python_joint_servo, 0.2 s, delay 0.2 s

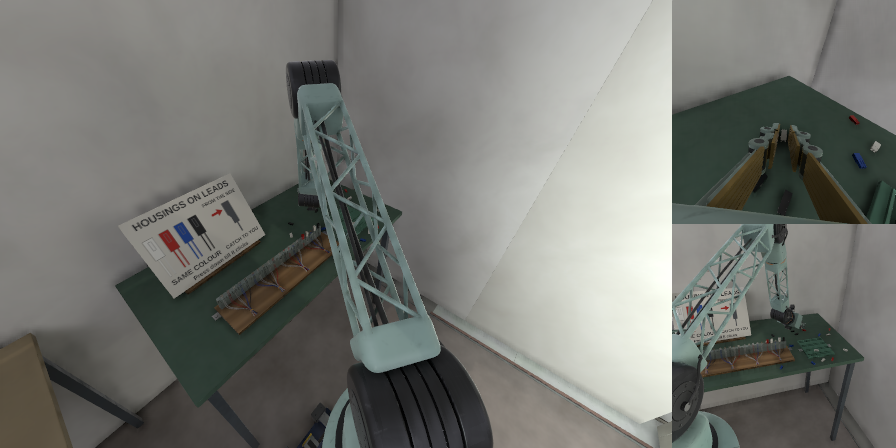R joints 35 64 98 17 -37 -7, 865 -664 28, 55 -61 -57, -74 -67 0, 19. Torso joints 181. Camera 35 145 820, 49 -58 -65, -76 -64 0
arm.servo_j([0.615, 1.116, 1.704, 0.304, -0.648, -0.114])
arm.gripper.move(0.019)
torso.move(0.181)

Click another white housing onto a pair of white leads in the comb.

arm.servo_j([0.616, 1.118, 1.703, 0.302, -0.649, -0.112])
arm.gripper.move(0.000)
